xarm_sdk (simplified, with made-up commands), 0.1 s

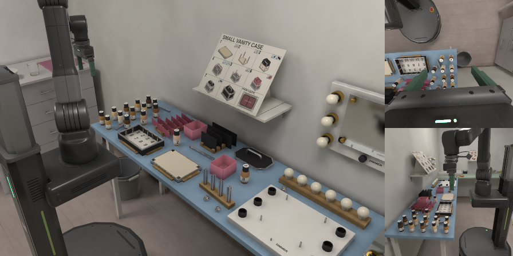R 318 368 325, 0 0 -100, 0 100 0, 110. Base. Camera -386 -1127 908, 60 63 -50, 73 -69 0
arm.set_servo_cartesian([318.2, 367.5, 325.3, -179.8, 0.0, -180.0])
arm.set_gripper_position(850)
base.move(0.0, 0.0, 0.0)

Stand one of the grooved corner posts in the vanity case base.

arm.set_servo_cartesian([319.3, 355.6, 325.6, -179.7, 0.5, -180.0])
base.move(0.0, -0.2, 0.0)
